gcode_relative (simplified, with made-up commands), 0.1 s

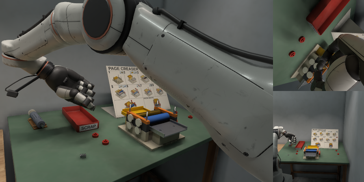R 648 108 137, -59 -71 -37, 79 -41 -46, 0, tips 24 52 154, 26 79 157, 9 64 89, -15 61 79, -31 60 72. Base. Camera 56 250 335, 87 -45 -20, -44 -89 8

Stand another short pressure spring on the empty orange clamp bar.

G91 G1 X-1.8 Y-4.9 Z1.3 A-0.9 B3.3 C2.2 S0.0
